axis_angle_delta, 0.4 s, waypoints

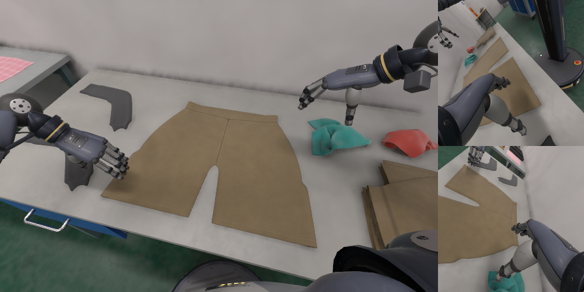R 430 -361 1022, 0 0 -100, 71 71 0, 96, tips 15 -12 123, 21 106 124, 4 106 125, -13 107 122, -28 104 102. L 466 254 885, 0 0 -100, 42 91 -1, 96, tips 15 12 123, 21 -106 124, 4 -106 125, -13 -107 122, -28 -104 102. Base. Head -12 52. Camera 124 -16 1357, 60 -13 -79, -21 -98 0

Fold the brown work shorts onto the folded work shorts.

right position: 2.2 2.5 -0.8; rotation: -0.75 -0.57 0.34 1.6; gripper: 7.3; thumb: 0.0 1.7 0.1; index: 0.0 -1.6 0.1; middle: 0.0 -1.6 0.0; ring: 0.0 -1.6 0.0; little: 0.0 -0.8 0.4
left position: 0.0 0.0 0.0; gripper: 7.4; thumb: 0.0 -1.7 0.1; index: 0.0 1.6 0.1; middle: 0.0 1.6 0.0; ring: 0.0 1.7 0.0; little: 0.0 0.8 0.4
base: 0.0 0.0 0.0
head: 0.1 0.0
